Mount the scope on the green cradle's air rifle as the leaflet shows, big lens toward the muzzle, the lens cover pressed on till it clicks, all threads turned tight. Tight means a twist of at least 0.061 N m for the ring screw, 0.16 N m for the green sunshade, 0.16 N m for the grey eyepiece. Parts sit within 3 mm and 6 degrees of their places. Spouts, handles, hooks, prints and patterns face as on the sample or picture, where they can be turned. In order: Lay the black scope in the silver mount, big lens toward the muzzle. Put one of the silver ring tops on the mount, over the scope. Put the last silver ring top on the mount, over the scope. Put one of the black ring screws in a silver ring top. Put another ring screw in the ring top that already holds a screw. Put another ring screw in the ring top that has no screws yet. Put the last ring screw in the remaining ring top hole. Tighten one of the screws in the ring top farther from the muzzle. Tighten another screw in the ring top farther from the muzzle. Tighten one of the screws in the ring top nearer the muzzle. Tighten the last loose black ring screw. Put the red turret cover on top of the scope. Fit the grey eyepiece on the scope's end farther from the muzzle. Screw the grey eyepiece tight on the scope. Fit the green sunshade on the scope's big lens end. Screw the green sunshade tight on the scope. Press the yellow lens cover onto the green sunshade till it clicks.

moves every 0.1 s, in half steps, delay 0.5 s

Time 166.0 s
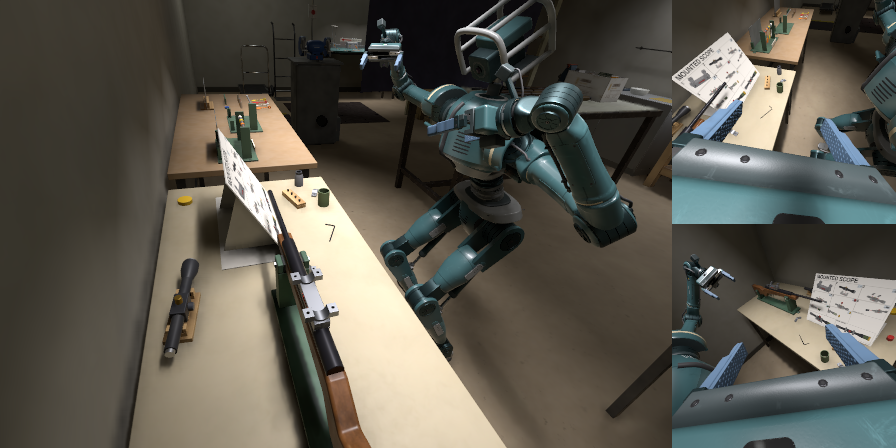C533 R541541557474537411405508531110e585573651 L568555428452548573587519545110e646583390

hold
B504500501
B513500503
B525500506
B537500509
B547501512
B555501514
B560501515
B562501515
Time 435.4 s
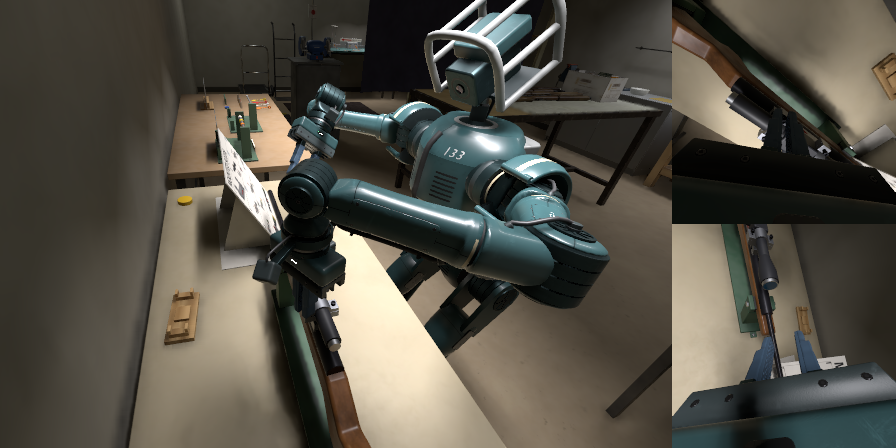C533 R485585423469569434424441473030e494576528 L497603338500600500427500568007e570557322

L500502502500502500500
hold
hold
L500502502500516500500
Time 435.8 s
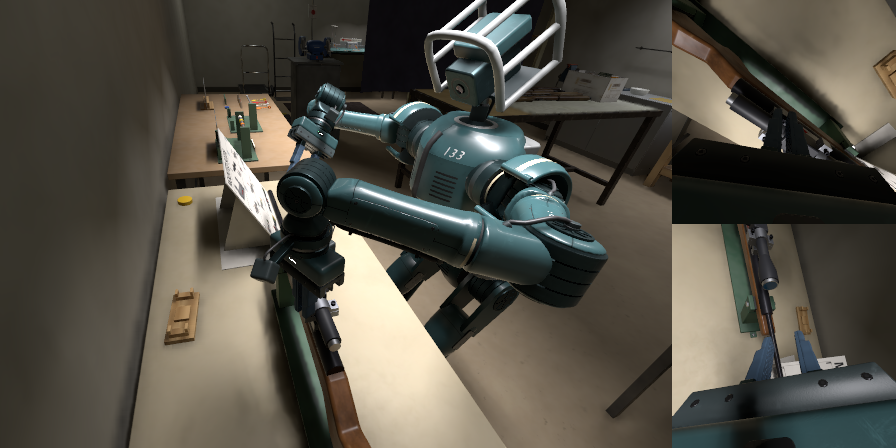C533 R485585423469569434424441473030e494576528 L497603338500600500429500570007e569558322

L498502502502530500500
L498502502502526500500
L500502502500516500500
hold
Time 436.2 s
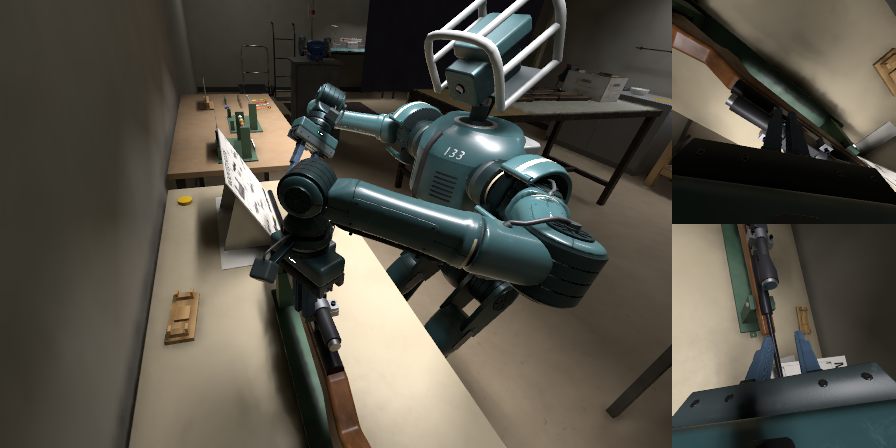C533 R485585423469569434424441473030e494576528 L497603338500600500430500571007e569558322

hold
L498502502500520500500
L498502502500538500500e502498500
L498502502502532500500
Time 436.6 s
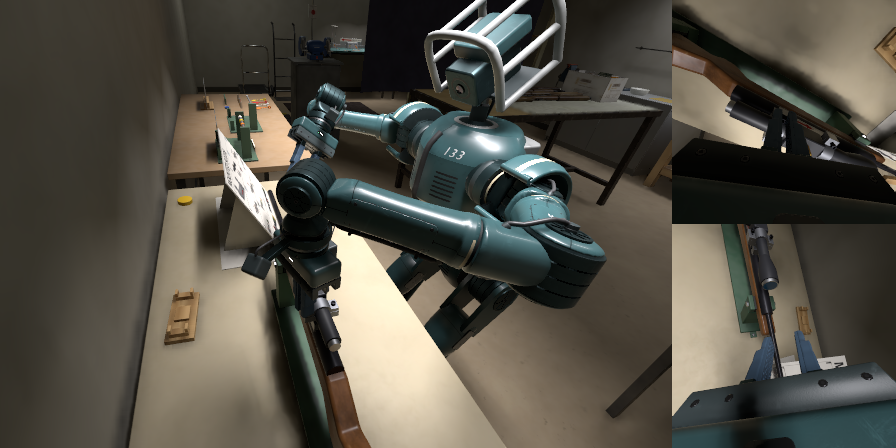C533 R485585423469569434424441473030e494576528 L497603338500600500443500582007e569558322

L498502502500518500500
hold
hold
L498500502502520502500
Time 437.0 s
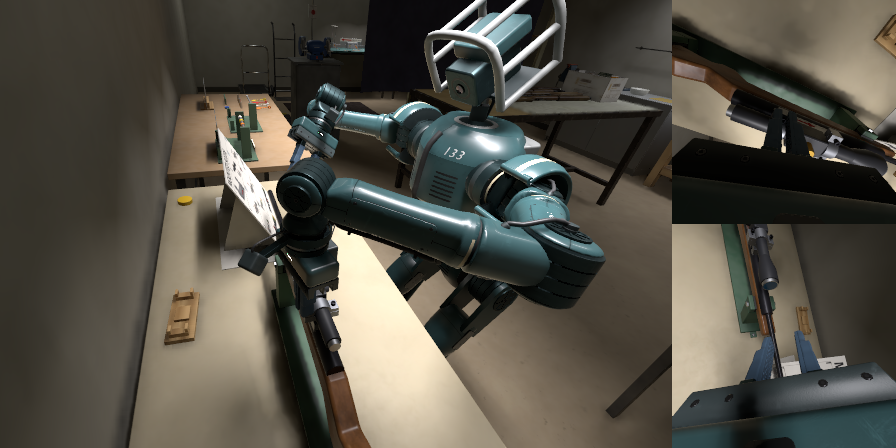C533 R485585423469569434424441473030e494576528 L497603339500600500456501590007e569558322

L498500502502538500500
L498500502500530500500
L498500502500516500500
L498500500500508502500
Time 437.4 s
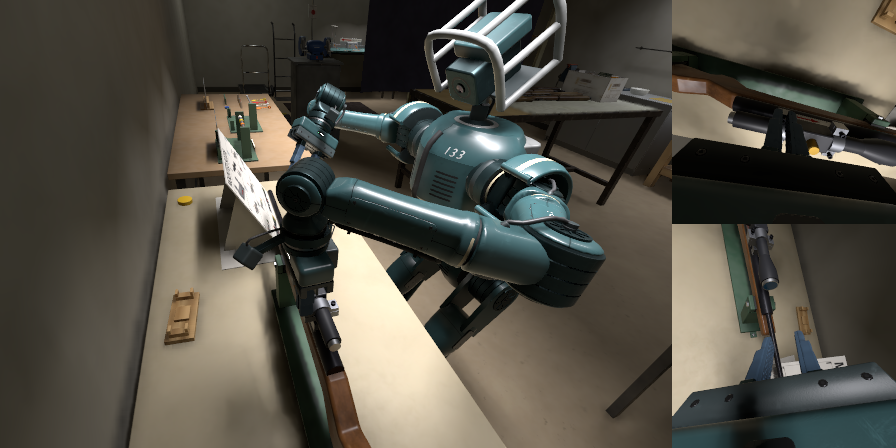C533 R485585423469569434424441473030e494576528 L497603339501600500463501593006e569558322

hold
hold
L498500500500504500500
L498500500500506500500
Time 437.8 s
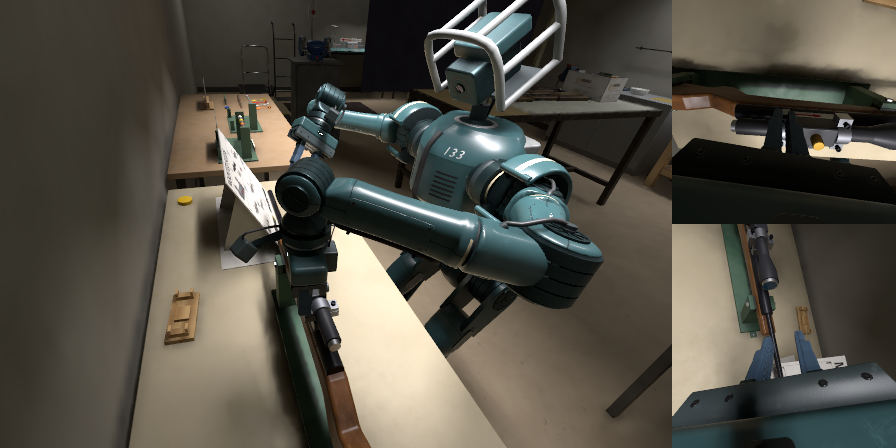C533 R485585423469569434424441473030e494576528 L496603339501600500483500599006e569558323

L498500500500506500500
hold
hold
L498500500500502502510
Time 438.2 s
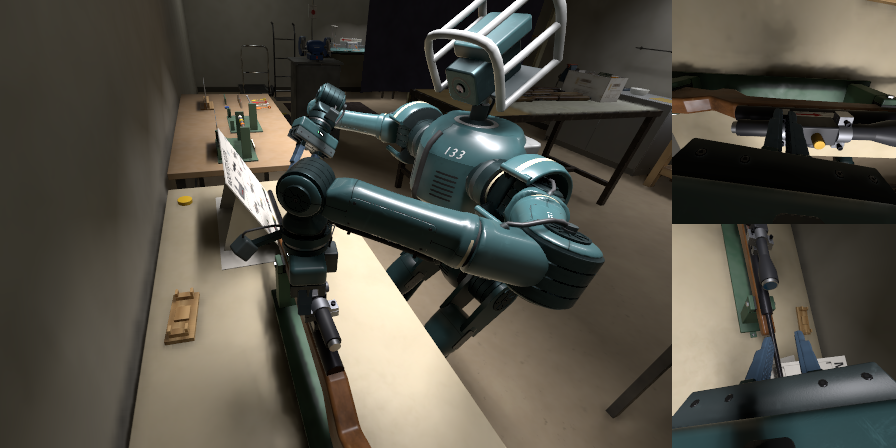C533 R485585423469569434424441473030e494576528 L496603339501600500485500599006e569558322

L498500500500502502507
L500502500500500500500
hold
hold
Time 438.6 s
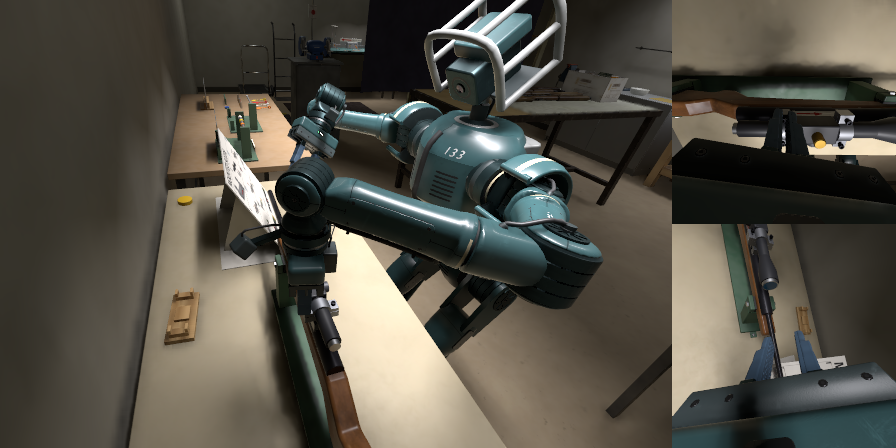C533 R485585423469569434424441473030e494576528 L496603339501600500488500599006e568558323

hold
L500492500
L500484502
L496476513500496500500
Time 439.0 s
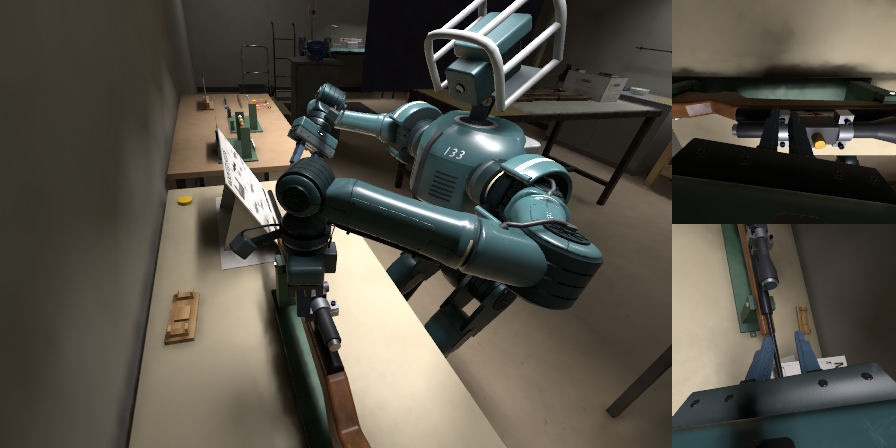C533 R485585423469569434424441473030e494576528 L496603339500600500488500599013e569558322

L490470528500490500503
L482470554502486502500
L478482564500482500500
L476490565500480500500
L478492562500480500500e468482530
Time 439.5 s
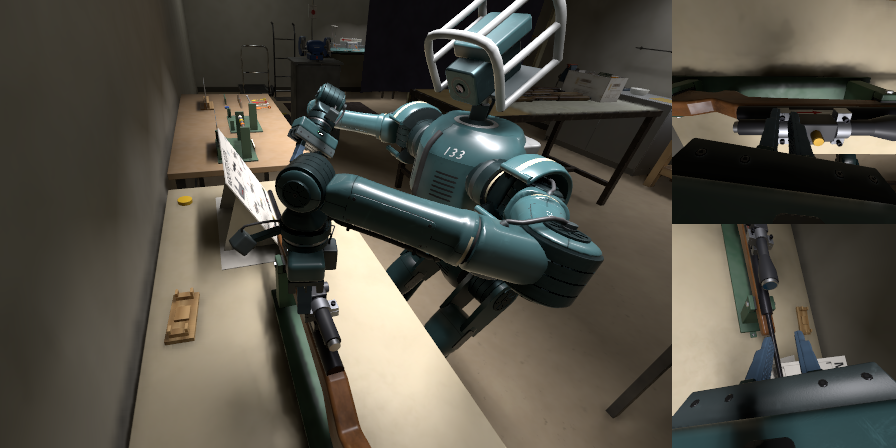C533 R485585423470569434424441473030e494576528 L496600340501600500487500599012e568557323

L483494547500486500500
L491494530500492500500
L496498513
L498500502500498500500
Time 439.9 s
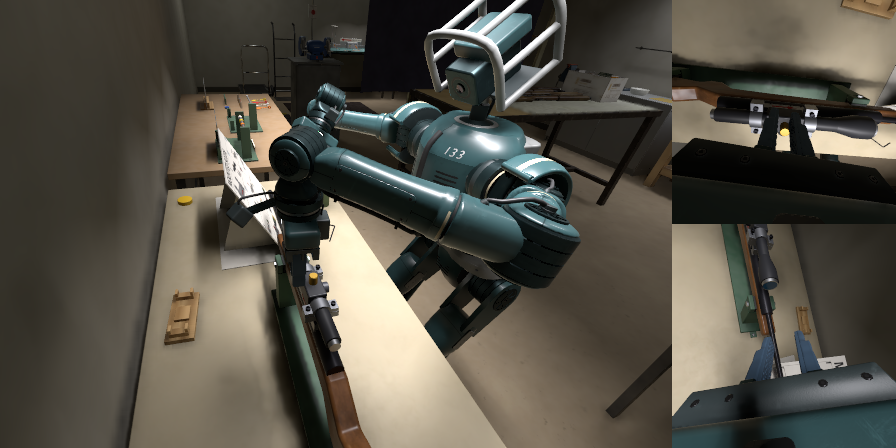C533 R485585423469569434424441473030e494576528 L491596353500600500474500597016e561554328

hold
hold
hold
hold
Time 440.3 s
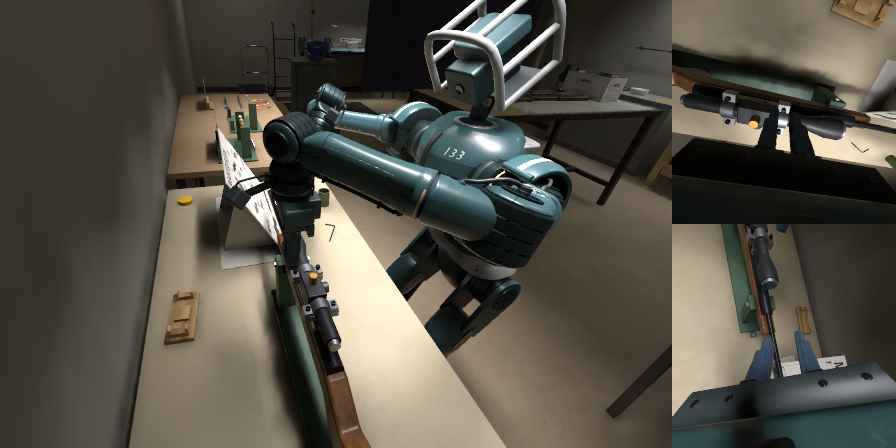C533 R485585423469569434424441473030e494576528 L489594360500600500467500594016e557552332

L500508500500500500497
L500516500
L500524498
L500530498502500500500
L500530500
L500526500
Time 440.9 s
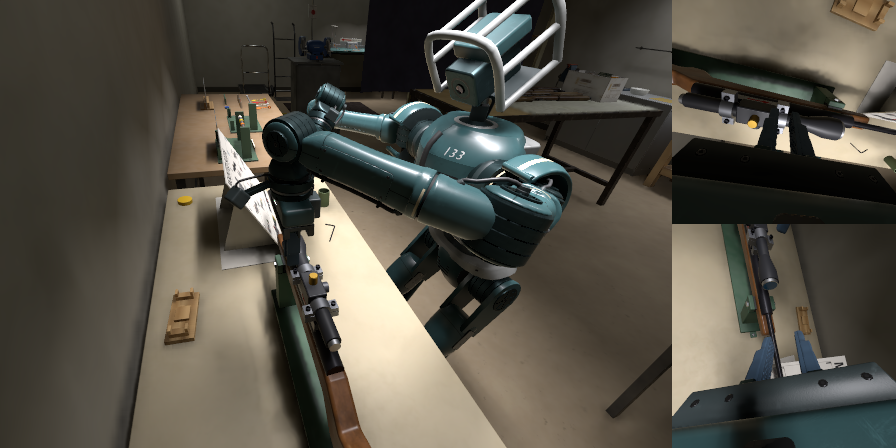C533 R485585423469569434424441473030e494576528 L489595360500600500467500594016e557552332

L500518500
L500510500
hold
hold
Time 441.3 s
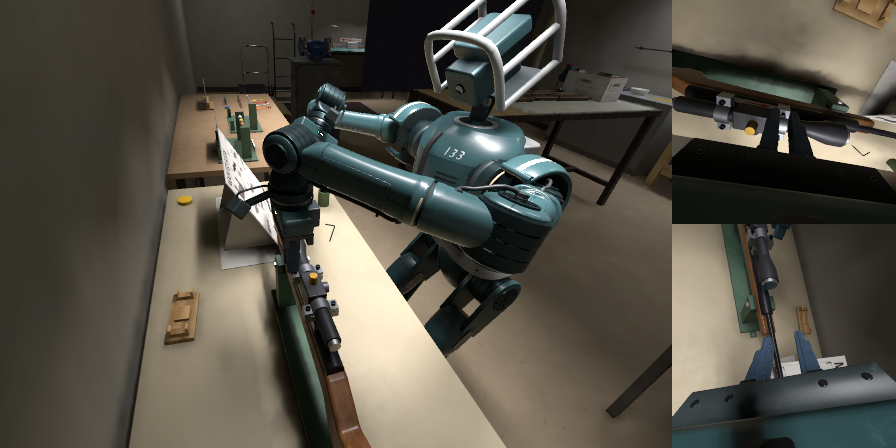C533 R485585423469569434424441473030e494576528 L489600360501600501467500594013e557555331

hold
L500496498500484500500
L502490498500468500500
L502490498500464500500
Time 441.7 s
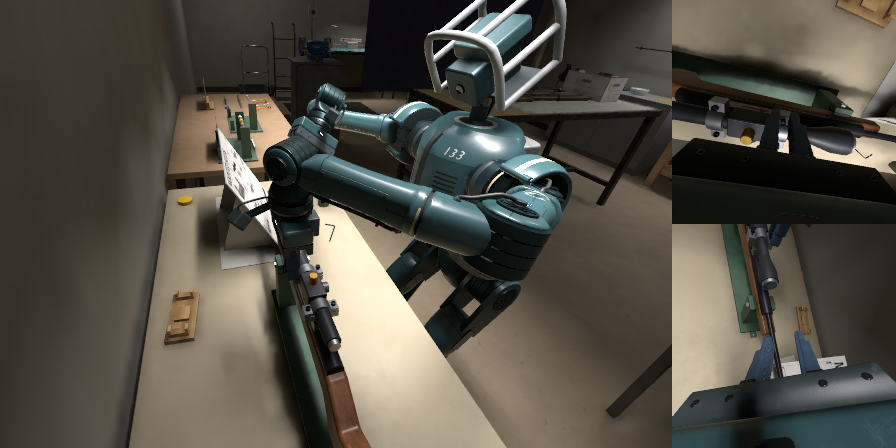C533 R485585423469569434424441473030e494576528 L489603360500600501467500594013e558556330

L502494498500464500500
L500498498500462500500
L502500500500472500487
L501500504500526500500
L499500508500582500500
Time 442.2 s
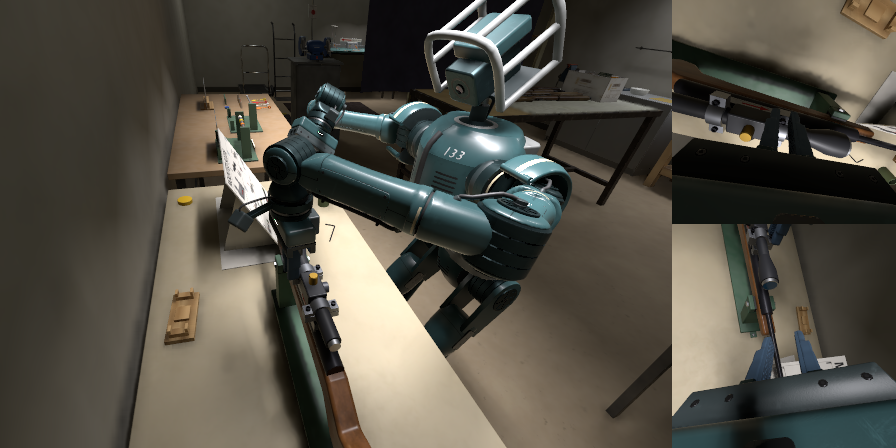C533 R485585423470569434424441473030e494576528 L489602360500600501452500588013e558555330

L501500508500606498500
L503500508500612498500e496502503
L505500505500612500500
L505500505500598500510
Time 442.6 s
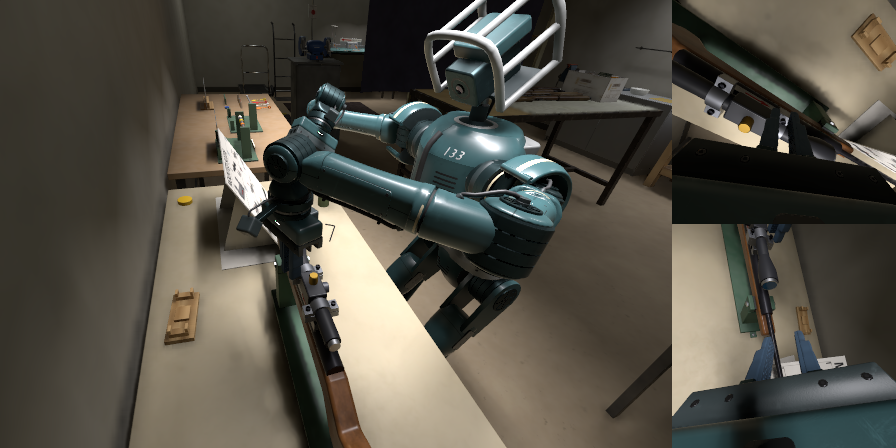C533 R485585423470569434424441473030e494576528 L489602359500600501436499577009e558555330

L504500499500520498506
L501500496500436498500
L499500494500398498500
L501500494500390500500
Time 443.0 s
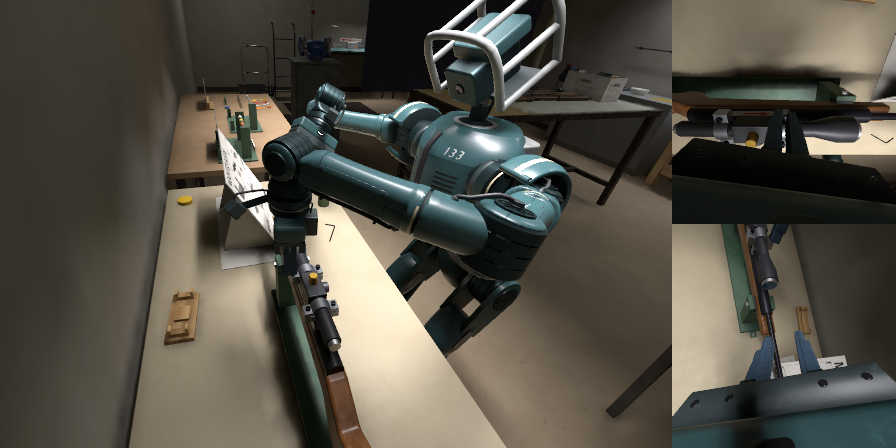C533 R485585423470569434424441473030e494576528 L488602361500600500509500600006e557556331

L503500493500390500500
L503500495500406500488e506488499
L500500498500484500500
L500500502500566500500
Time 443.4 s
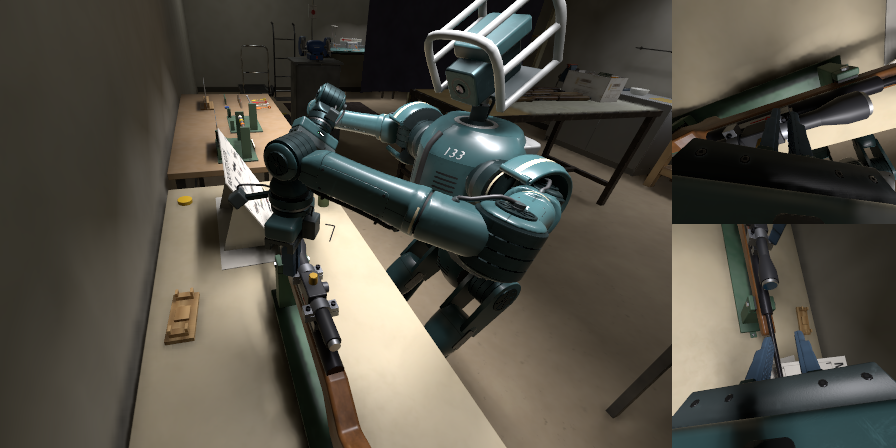C533 R485585423470569434424441473030e494576528 L489602360501600500504500600012e557556331

L499500504500602500500
L501500506500610500500
L501500506500612500500
L503500504500596500510
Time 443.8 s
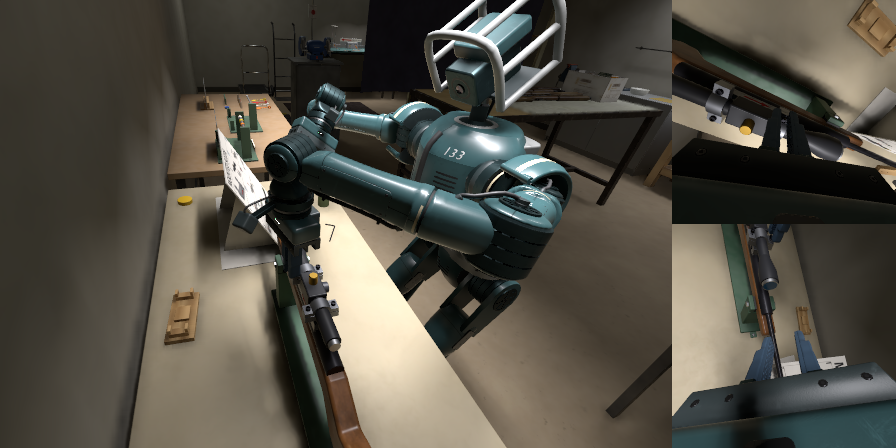C533 R485585423470569434424441473030e494576528 L489602359500600500439500579007e558555330

L502500500500518500506e502496500
L499500496500436500500
L499502494500398500500
L501502494500390500500
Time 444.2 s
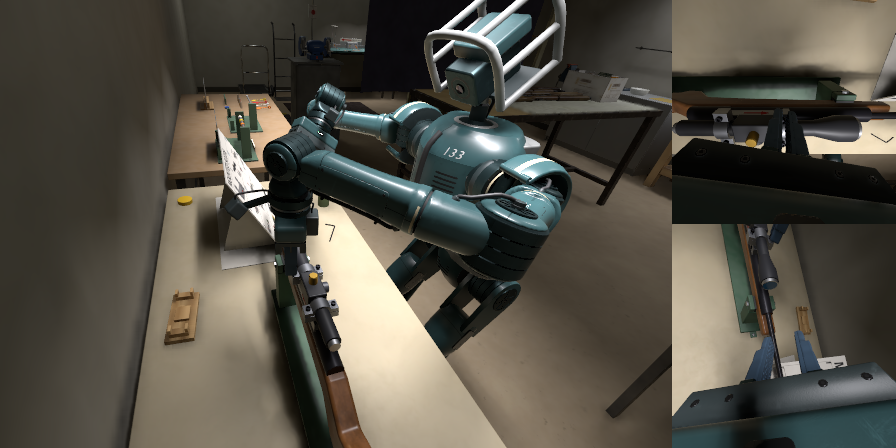C533 R485585423470569434424441473030e494576528 L489602361500600501509499600006e557557331

L503500493500390500500
L503498495500406500488
L500500500500484500500
L500500502500566498500e498498502
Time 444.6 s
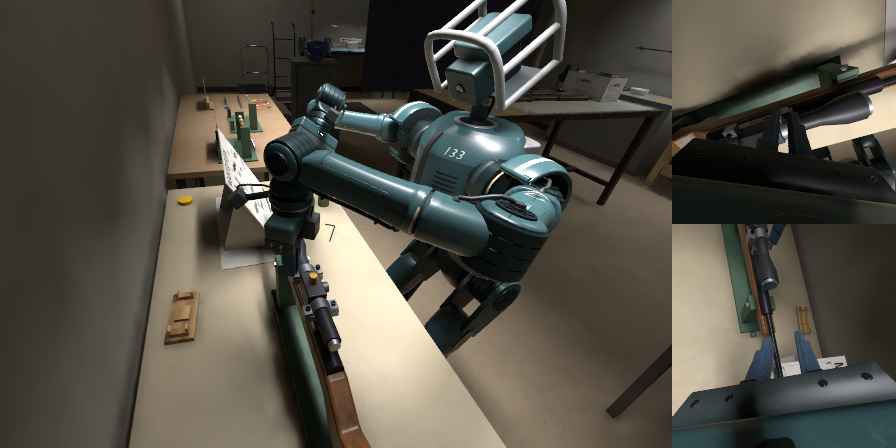C533 R485585423469569434424441473030e494576528 L489602360500600501504499600012e557556330

L499500504500602498500
L501500506500608500500
L501500506500610500500
L503500504500596500510
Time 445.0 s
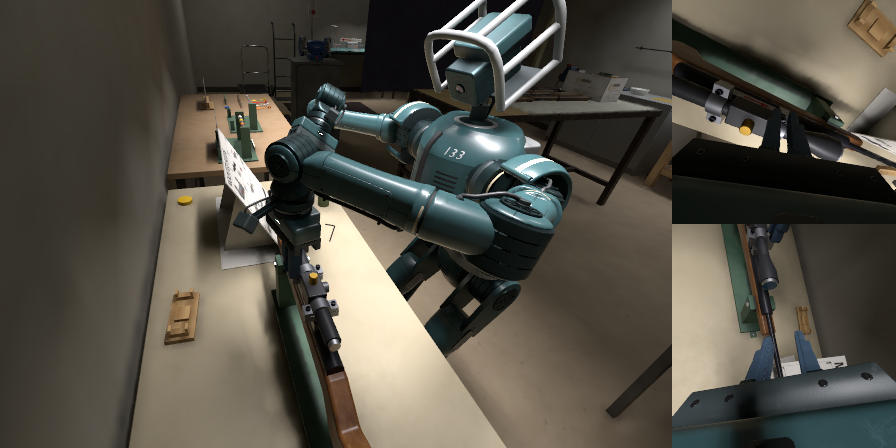C533 R485585423470569434424441473030e494576528 L489602359500600500439500579007e558555330

L502500500500518500506
L501500494500434500500
L499500494500398500500
L499500494500392500500e504486501
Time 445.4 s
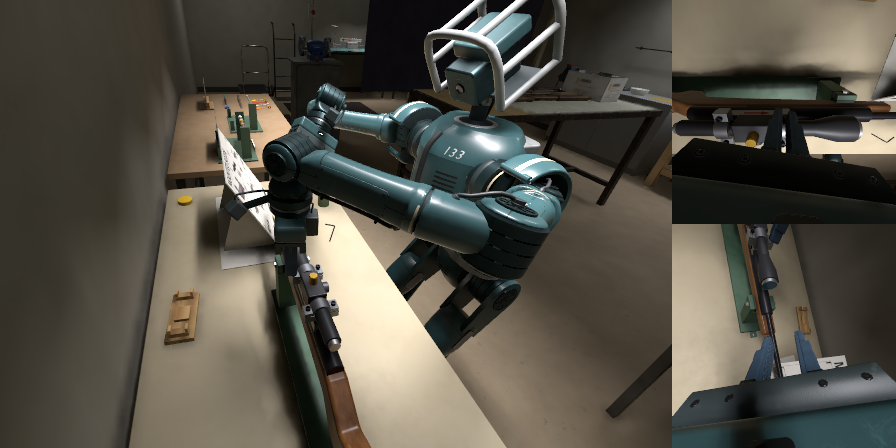C533 R485585423470569434424441473030e494576528 L489602361500600501509499600007e557556331

L501500496500390500500
L503500495500406500487
L502500500500484500500
L500500502500566500500
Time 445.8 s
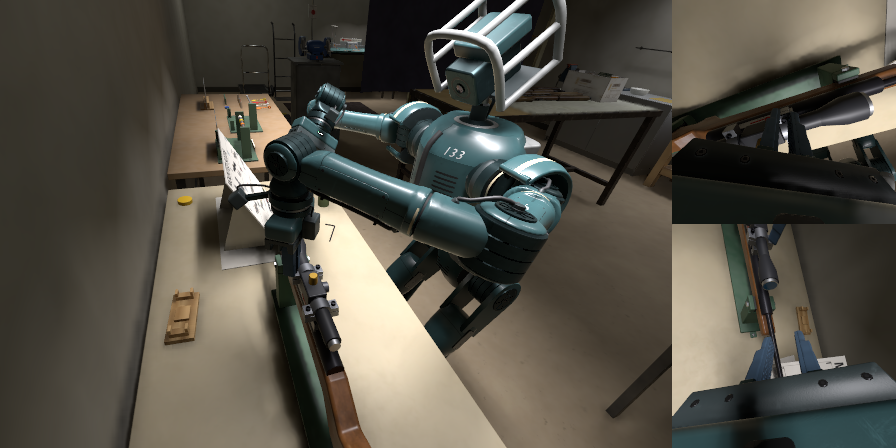C533 R485585423469569434424441473030e494576528 L489602360500600500503500600013e557557330

L499500506500602498500
L501500506500610498500
L503500506500610500500
L503500504500594500510
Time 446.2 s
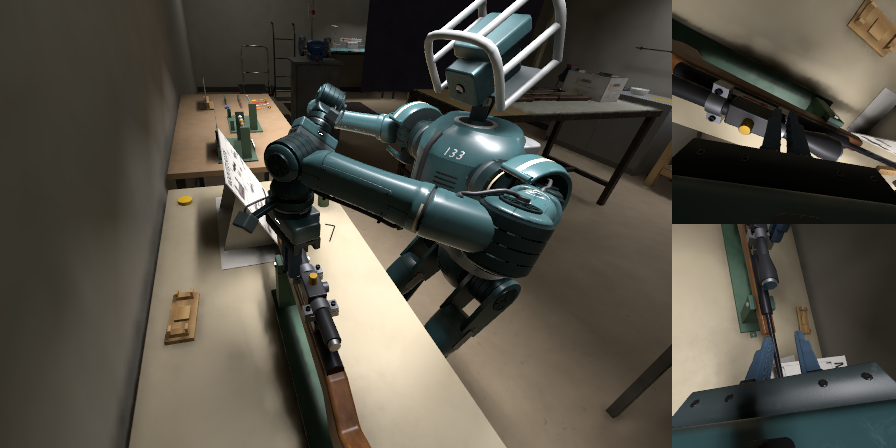C533 R485585423469569434424441473030e494576528 L489602359500600500439500579007e558555330

L502500500500518500506e502496500
L499500496500436500500
L501502496500398500500
L501500494502392500500
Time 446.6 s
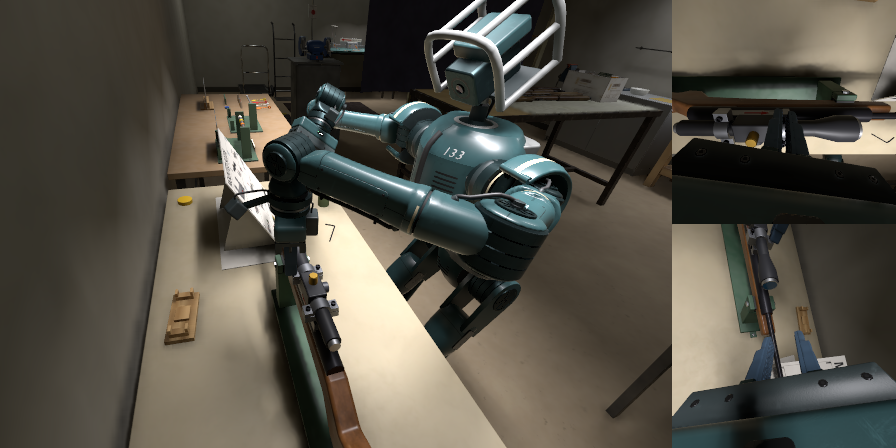C533 R485585423469569434424441473030e494576528 L489602361500600500509500600006e557557331

L501500494502392500500
L501500494500406500488
L500500498500482500500
L498500502500564500500e496498503
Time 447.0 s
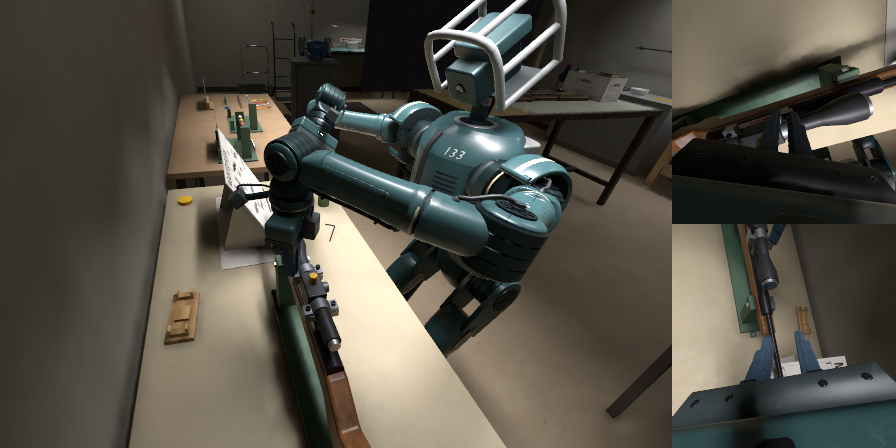C533 R485585423469569434424441473030e494576528 L489602360500600500503500600012e557556330

L499500504498602500500
L501500506498608500500
L501500506500608500500
L503500504500594500510
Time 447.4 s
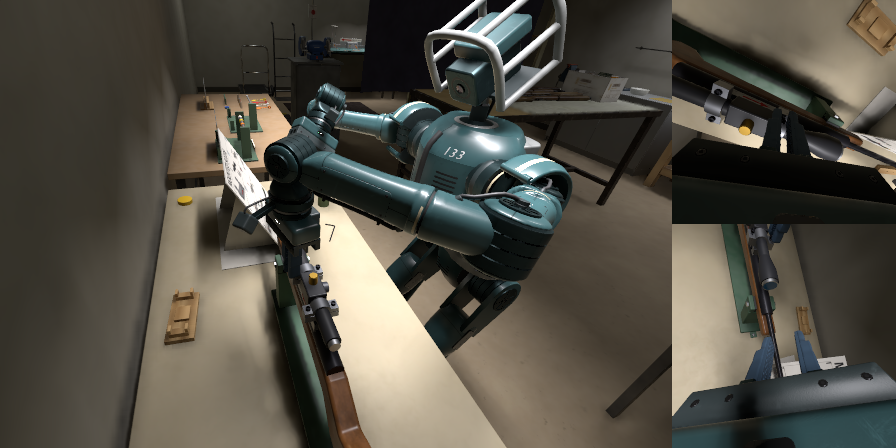C533 R485585423470569434424441473030e494576528 L489602359500600501439500579007e558556330

L502500500500518500506
L499500494500434498500
L501502496500398498500
L501500496500392500500e508488499
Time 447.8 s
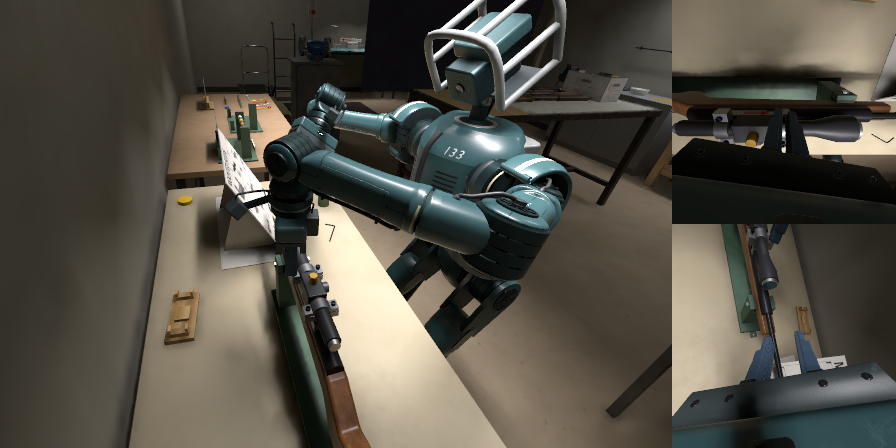C533 R485585423470569434424441473030e494576528 L489602361500600500509500600006e557557331

L501500494500392500500
L501498496500406500488
L500500500500482500500
L498500502500564500500
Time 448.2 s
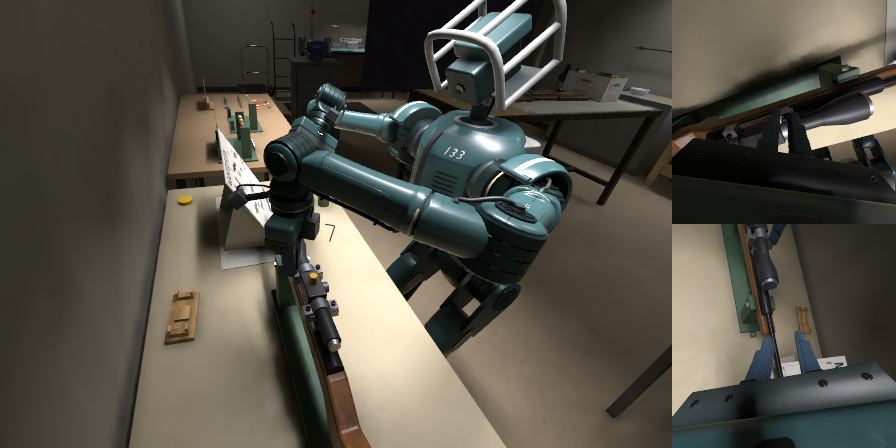C533 R485585423469569434424441473030e494576528 L489602360501600500503500600012e557557331

L499500504500602500500
L501500506500602500500
L500500502500562500500
L502500500500522500500
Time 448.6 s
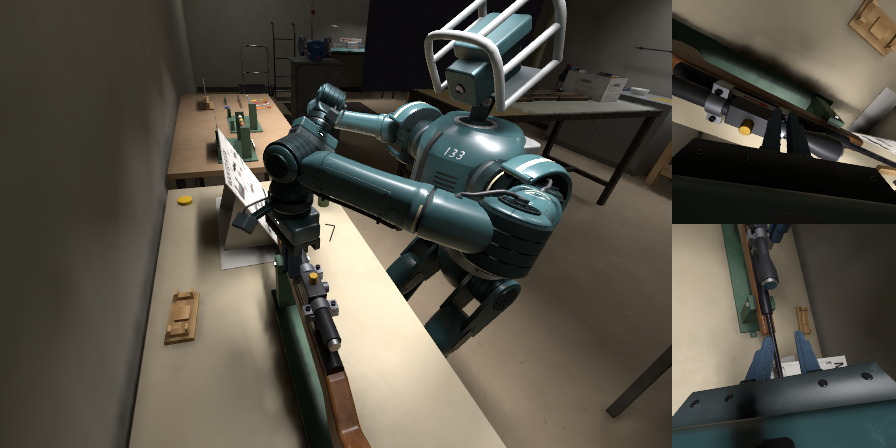C533 R485585423469569434424441473030e494576528 L489602359500600500439500579007e558555330

hold
hold
L502500502500544500500e502496500
L503500504500574500510
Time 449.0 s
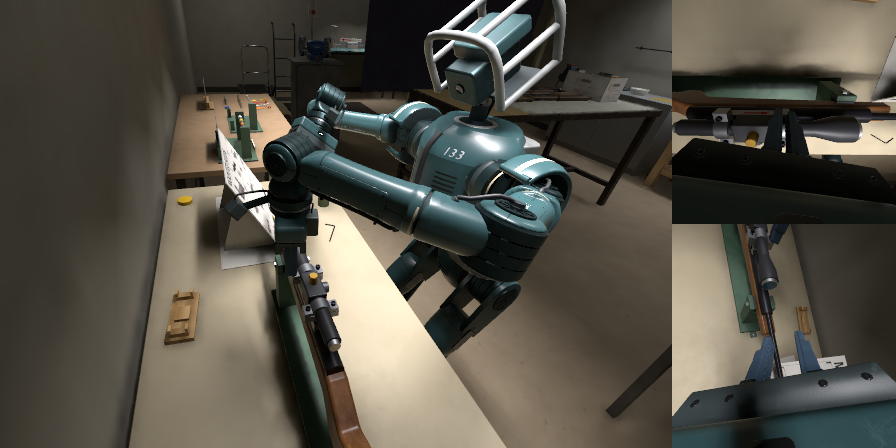C533 R485585423469569434424441473030e494576528 L489602361500600500502500600006e557557331

L502500500500514498506
L501500494500436498500
L501500496500400500500
L501500494500392500500
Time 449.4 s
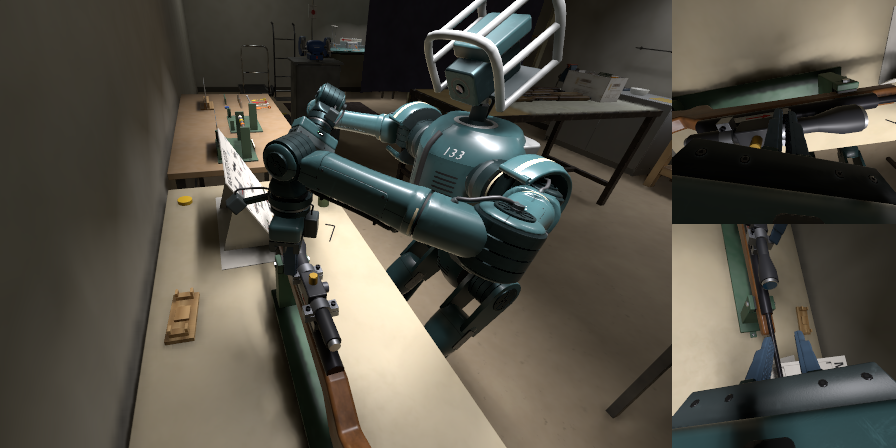C533 R485585423470569434424441473030e494576528 L489602361500600501511499599006e557557331

L501500494500392500500
L501500496500406500488
L500500500500482500500e502492502
L499500504500566500500
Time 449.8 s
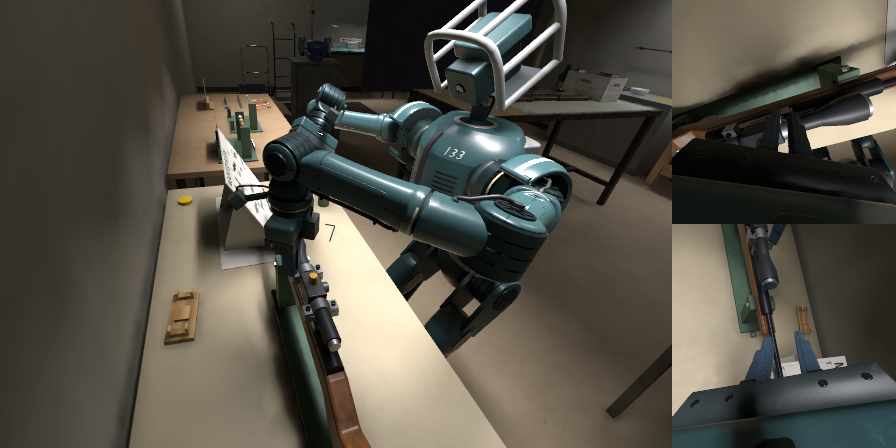C533 R485585423470569434424441473030e494576528 L489602360501600501503499600012e557556330

L499500506500602500500
L501500506500608500500
L501500506500608500500
L503500506500592500510
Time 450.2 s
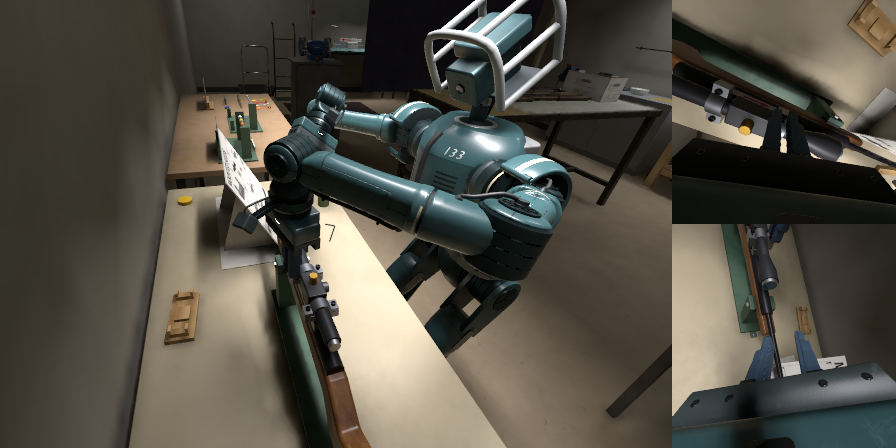C533 R485585423470569434424441473030e494576528 L489602359500600500438500579007e558555330

L502500500500516500506
L501500496500436500500
L499502496500400500500e506488499
L499500494500392500500
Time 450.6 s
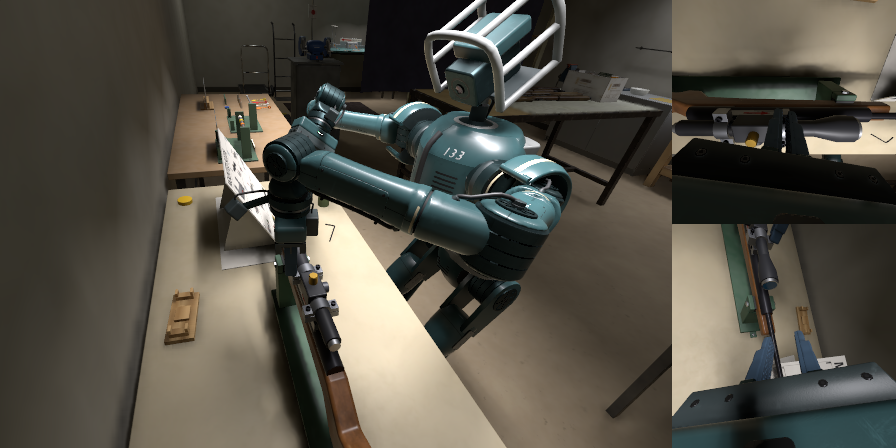C533 R485585423469569434424441473030e494576528 L489602361500600501509499600006e557557331

L503500493500392500500
L503500493500408500488
L500500498500484500500
L499500504500564500500
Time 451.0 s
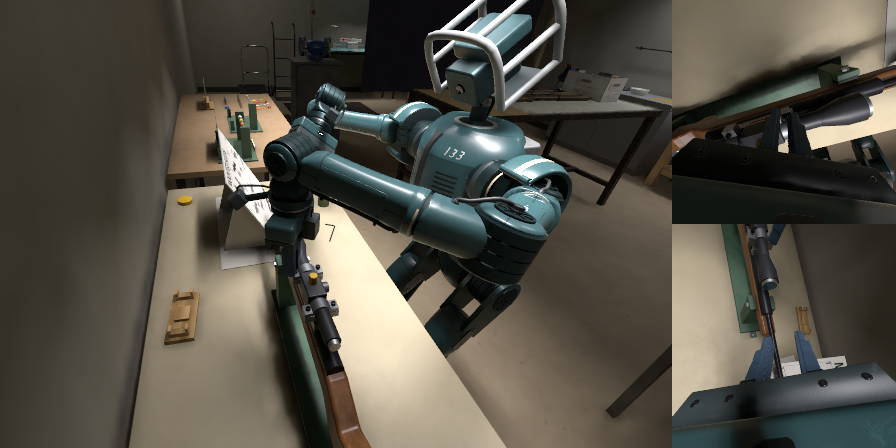C533 R485585423469569434424441473030e494576528 L489602361500600501503499600012e557556330

L499500506500600500500
L501500506500608500500
L501500506500608500500e496502503
L503500504500592498510
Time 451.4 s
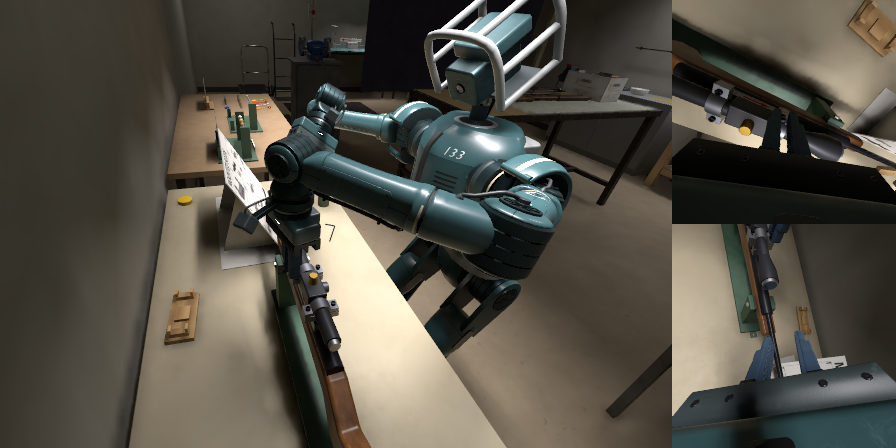C533 R485585423470569434424441473030e494576528 L489602359500600500439500579007e558555330

L502500500500516500506
L501500496500434500500
L501500496500398500500
L499500494500392500500
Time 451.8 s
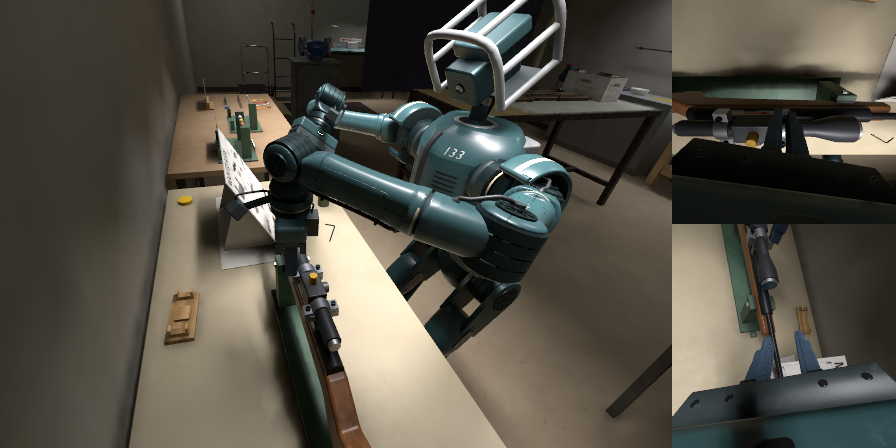C533 R485585423470569434424441473030e494576528 L489602361500600501509499600006e557557331

L501500494500392500500
L503500495500408500488
L500500500500484500500e502494500
L499500504500564498500
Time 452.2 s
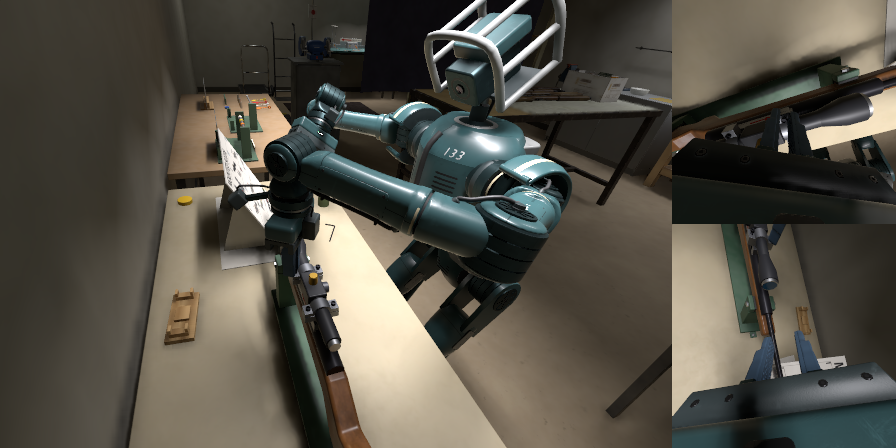C533 R485585423469569434424441473030e494576528 L489602360500600500502500600012e557556330

L499500506500600500500
L501500506500608500500
L501500506500608500500
L503500504500592500510
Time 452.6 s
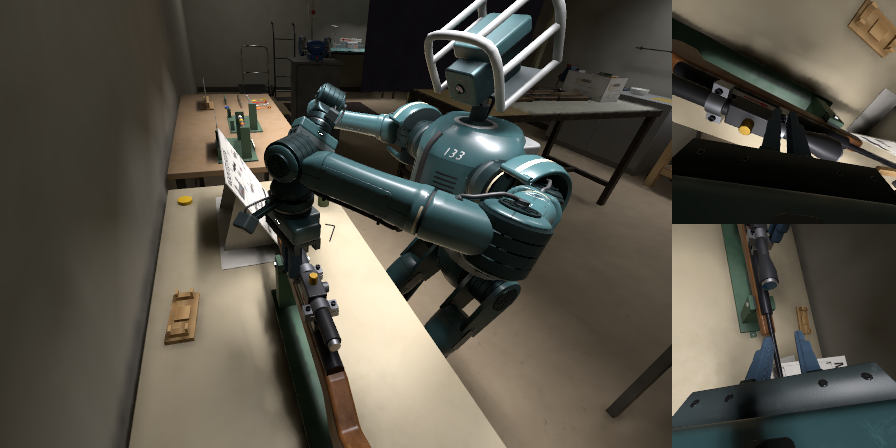C533 R485585423470569434424441473030e494576528 L489602359500600500439500579007e558555330

L502500500500516500506
L501502496500436498500e502490502
L501502496500398498500
L499500494500392500500
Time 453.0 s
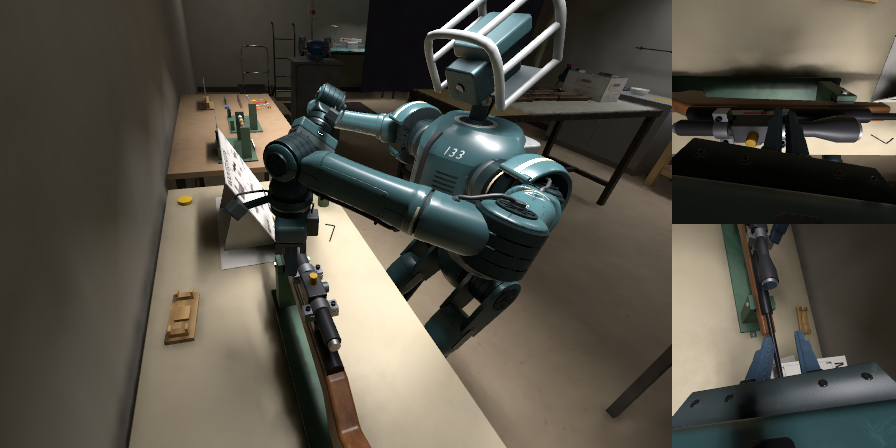C533 R485585423470569434424441473030e494576528 L489602361500600500508500600006e557557331

L501500494500392500500
L503500495500408500488
L500500500500484502500
L499500504500564500500
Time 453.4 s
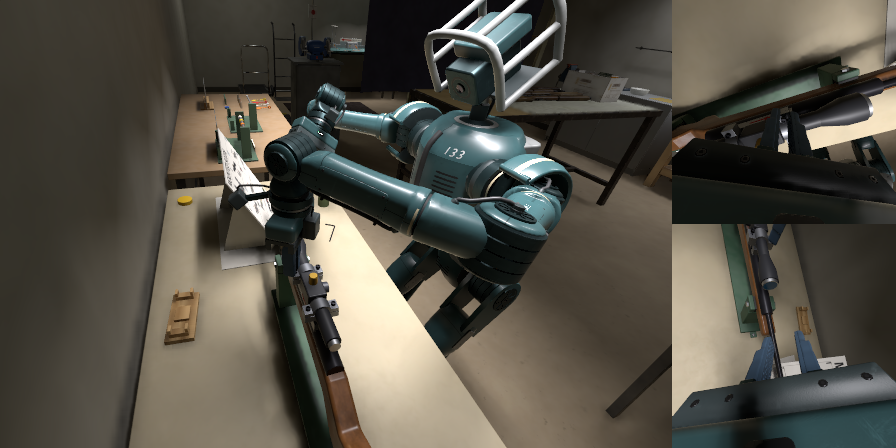C533 R485585423469569434424441473030e494576528 L489602360501600500502500600012e557556331

L499500506500600500500
L501500506500608500500e494502503
L501500506500608500500
L503500504500592500510
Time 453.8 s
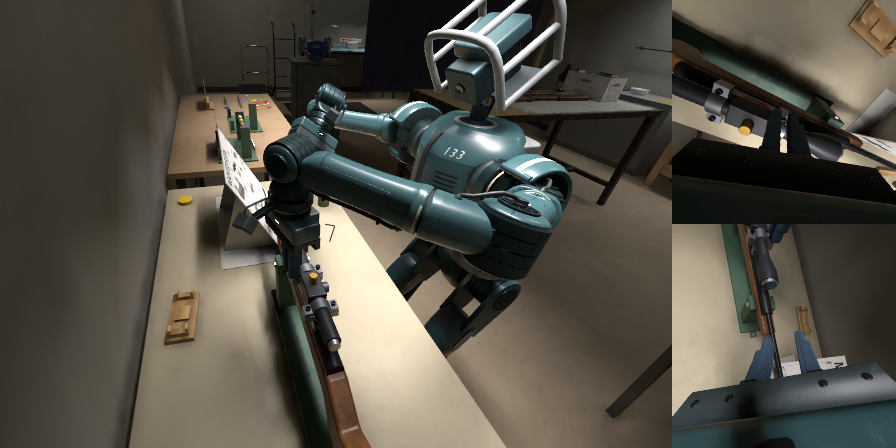C533 R485585423469569434424441473030e494576528 L489602359500600500438500579007e558555330

L502500500500516500506
L501500496500434498500
L502500498502400498500
L499500496500392500500
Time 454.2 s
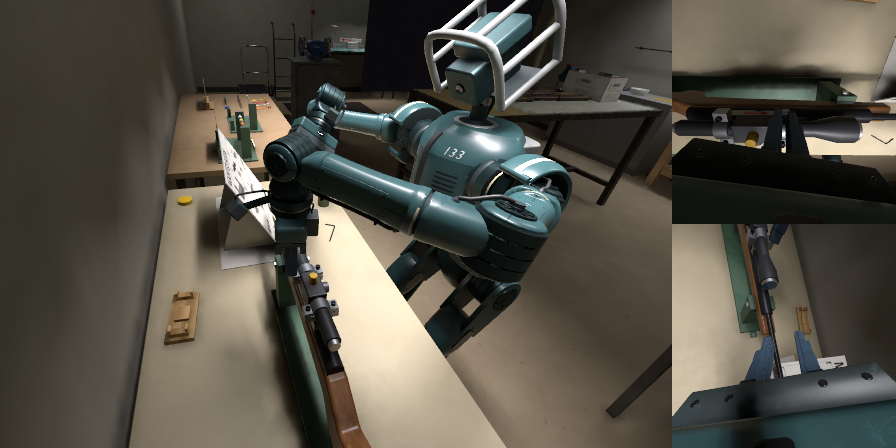C533 R485585423470569434424441473030e494576528 L489602361500600500508500600006e557557331

L501500494500392500500e508486499
L503500493500408500488
L500500498500484500500
L499500504500564500500
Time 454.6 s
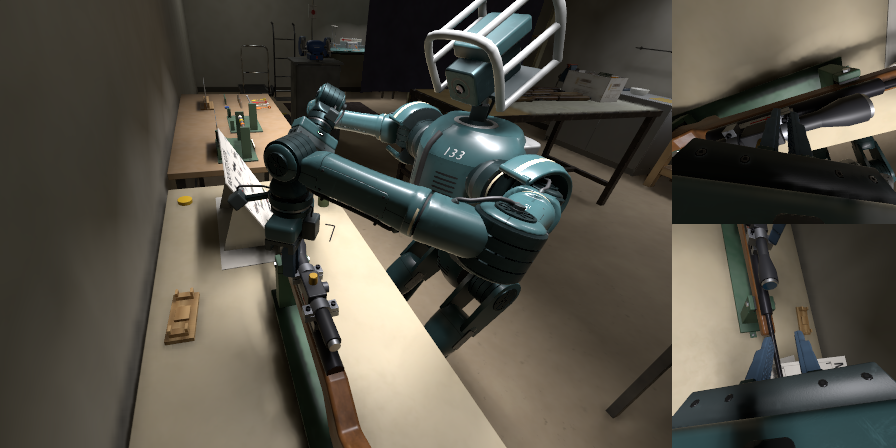C533 R485585423469569434424441473030e494576528 L489602360501600500502500600012e557557331

L499500506500600500500
L501500506500606500500
L501500506500606500500
L503500504500592500510
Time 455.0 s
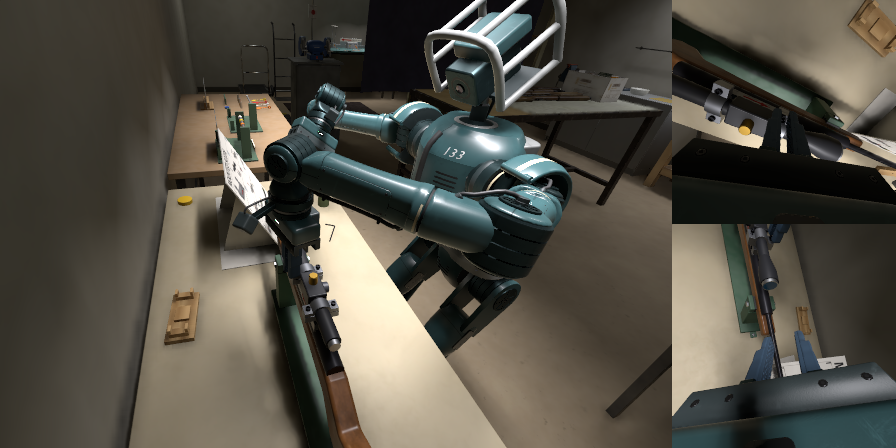C533 R485585423469569434424441473030e494576528 L489602359500600500439500579007e558555330

L502500500500516500506
L501502496500436500500e504490499
L502502498500400500500
L499500494500392500500
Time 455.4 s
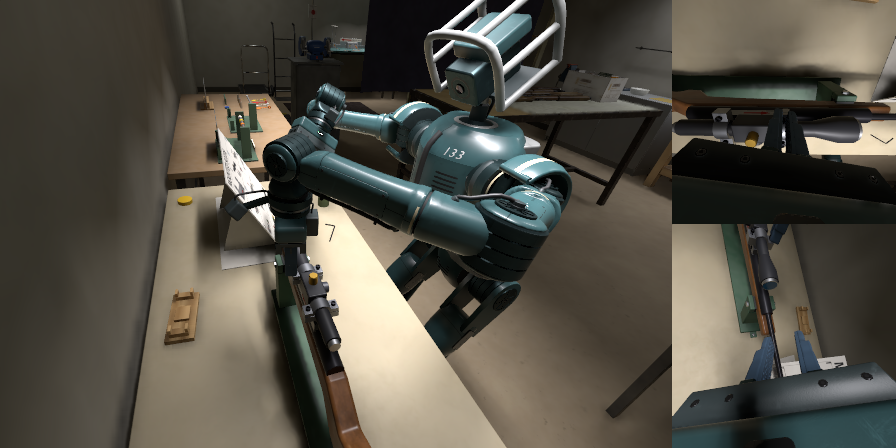C533 R485585423470569434424441473030e494576528 L489602361500600500508500600006e557557331

L501500494502392500500
L503500495502408500488
L502500500500484500500
L499500504500564500500
